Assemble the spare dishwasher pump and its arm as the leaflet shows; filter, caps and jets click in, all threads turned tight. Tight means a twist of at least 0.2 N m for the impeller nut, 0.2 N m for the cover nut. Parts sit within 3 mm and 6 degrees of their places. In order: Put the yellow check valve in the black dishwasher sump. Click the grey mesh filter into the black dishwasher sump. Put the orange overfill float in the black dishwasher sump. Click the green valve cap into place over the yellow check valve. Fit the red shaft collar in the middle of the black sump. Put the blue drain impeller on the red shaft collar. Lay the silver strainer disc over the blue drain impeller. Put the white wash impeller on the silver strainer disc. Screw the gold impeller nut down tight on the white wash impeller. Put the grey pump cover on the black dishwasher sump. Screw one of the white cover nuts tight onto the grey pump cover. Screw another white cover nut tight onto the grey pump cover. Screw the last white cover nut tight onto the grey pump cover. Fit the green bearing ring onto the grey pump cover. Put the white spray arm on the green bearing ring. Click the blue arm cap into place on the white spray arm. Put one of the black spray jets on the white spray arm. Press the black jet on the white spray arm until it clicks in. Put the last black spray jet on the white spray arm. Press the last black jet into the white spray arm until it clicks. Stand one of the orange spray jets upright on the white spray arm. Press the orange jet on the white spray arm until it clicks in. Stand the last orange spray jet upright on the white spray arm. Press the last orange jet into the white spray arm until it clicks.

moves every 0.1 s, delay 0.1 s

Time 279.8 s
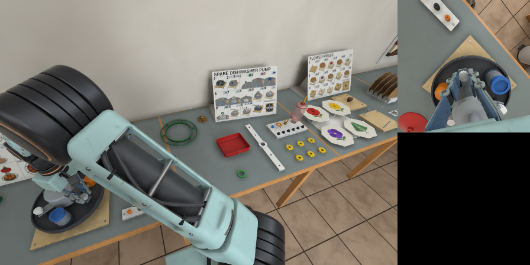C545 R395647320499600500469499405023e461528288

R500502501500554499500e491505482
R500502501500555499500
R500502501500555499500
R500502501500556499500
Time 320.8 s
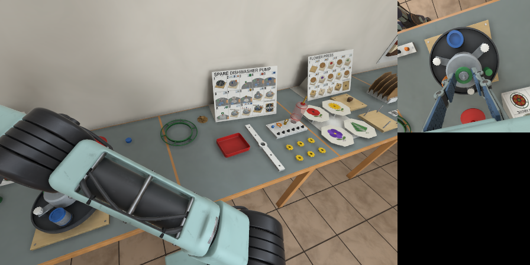C545 R375633324500600500405500469040e450542285

R500510500
hold
R500501500
hold
hold
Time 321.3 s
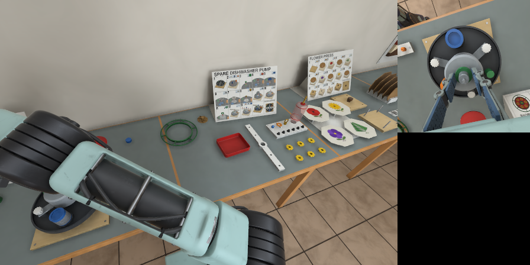C545 R375636324500600500405500469040e449543285

R500501500500500500511
hold
hold
hold
R500495500
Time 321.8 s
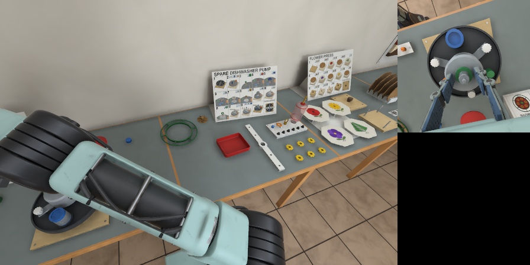C545 R375636324500600500405500469051e449543285

R500487500
R505475502
R514466505e511480495
R525465510
